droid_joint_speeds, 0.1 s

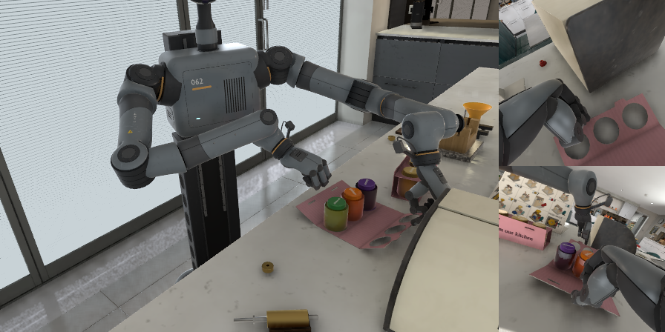R joints 57 31 -62 115 -158 68 -101, 454 160 54, 14 38 -91, 93 27 26, 0, tips 17 23 124, 23 32 84, 6 35 77, -12 33 68. L joints 48 55 -33 67 -113 67 -145, 686 269 42, -12 -34 -93, -93 -28 22, 0, tips 23 -44 81, 23 -40 120, 6 -44 75, -13 -40 67. Torso joints 668. Base. Camera 1218 -373 587, -82 34 -45, 41 91 -5

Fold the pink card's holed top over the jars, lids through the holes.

[-0.02, 0.02, 0.00, 0.01, 0.00, -0.03, 0.02, 1.00, 0.000, 0.000, 0.000, 0.000, 0.000, 0.000, 0.000, 0.000, 0.000, 0.000, 0.000, 0.000, 0.01, -0.01, 0.00, -0.04, 0.01, -0.01, -0.03, 1.00, 0.000, 0.000, 0.000, 0.000, -0.041, 0.020, 0.000, 0.000, 0.000, 0.000, 0.000, 0.000, 0.000, 0.000, 0.000, 0.00]
